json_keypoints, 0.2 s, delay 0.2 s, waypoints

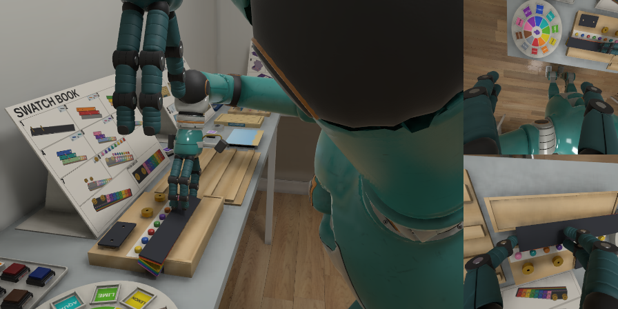R 429 -72 59, 3 26 -97, 11 96 26, 73, tips 0 -46 146, 12 45 146, -12 44 147. L 375 250 346, 0 0 -100, 0 -100 0, 126, tips 0 75 145, 12 -74 147, -12 -74 147. Base. Camera 265 622 431, 9 -93 -36, -100 -10 0
{"right": {"points": [425.2, -103.1, 175.3, 424.1, -117.2, 47.3, 433.9, -27.6, 71.4], "thumb": [0.0, -45.9, 145.8], "index": [11.5, 44.7, 146.5], "middle": [-11.5, 44.4, 147.0]}, "left": {"points": [375.0, 250.1, 465.7, 375.1, 177.1, 345.7, 375.2, 323.2, 345.7], "thumb": [0.0, 75.1, 145.4], "index": [11.5, -74.1, 146.5], "middle": [-11.5, -74.1, 146.5]}, "base": [0.0, 0.0, 0.000]}

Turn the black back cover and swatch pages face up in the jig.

{"right": {"points": [427.0, -92.9, 174.3, 425.9, -106.9, 46.3, 435.8, -17.1, 70.6], "thumb": [0.0, -44.9, 144.8], "index": [11.5, 44.8, 147.1], "middle": [-11.5, 44.8, 147.0]}, "left": {"points": [375.4, 249.7, 465.9, 375.5, 176.6, 345.9, 375.5, 322.7, 345.8]}, "base": [-0.3, -0.4, 0.000]}
